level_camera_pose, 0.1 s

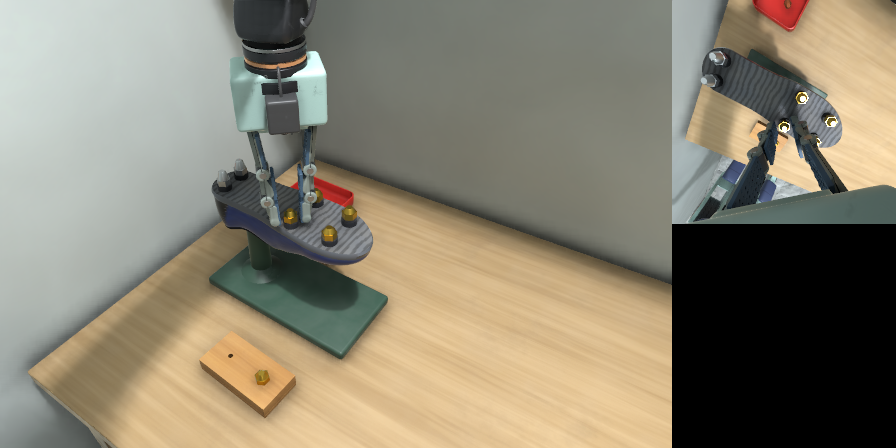R -63 374 482, 0 100 -1, 98 0 17, 25. Base. Camera 580, -1 64 77, 100 1 0
R484593370500600499598500517025 B500500500

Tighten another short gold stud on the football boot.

R484593370500600499580501560025
